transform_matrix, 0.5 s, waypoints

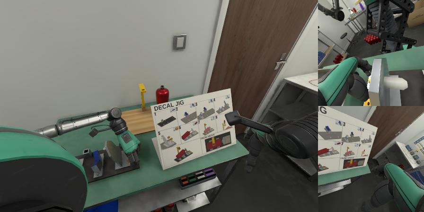R 425 -75 236, 0 0 -100, 100 0 0, 96, tips 15 -12 123, 21 106 124, 4 106 125, -13 107 122, -28 104 102. L 303 330 38, -9 -5 -100, 26 96 -7, 37, tips 7 -21 123, 24 -72 125, 6 -73 126, -9 -40 66, -22 -39 59. Base. Head 30 34. Camera 98 44 583, 69 41 -60, 50 -87 -2
right matrix: 0.000 1.000 -0.002 0.425 1.000 0.000 0.000 -0.075 0.000 -0.002 -1.000 0.236; gripper: 0.096; thumb: 0.015 -0.012 0.123; index: 0.021 0.106 0.124; middle: 0.004 0.106 0.125; ring: -0.013 0.107 0.122; little: -0.028 0.104 0.102
left matrix: -0.962 0.258 -0.087 0.303 0.263 0.964 -0.048 0.330 0.071 -0.069 -0.995 0.038; gripper: 0.037; thumb: 0.007 -0.021 0.123; index: 0.024 -0.072 0.125; middle: 0.006 -0.073 0.126; ring: -0.009 -0.040 0.066; little: -0.022 -0.039 0.059
base: 0.000 0.000 0.000
head: 0.519 0.601

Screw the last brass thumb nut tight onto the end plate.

right matrix: 0.000 1.000 0.000 0.424 1.000 0.000 0.000 -0.075 0.000 0.000 -1.000 0.236
left matrix: -0.979 0.204 -0.005 0.303 0.204 0.979 -0.003 0.331 0.004 -0.004 -1.000 0.038; thumb: 0.015 -0.021 0.124; middle: 0.006 -0.074 0.126; little: -0.022 -0.039 0.060
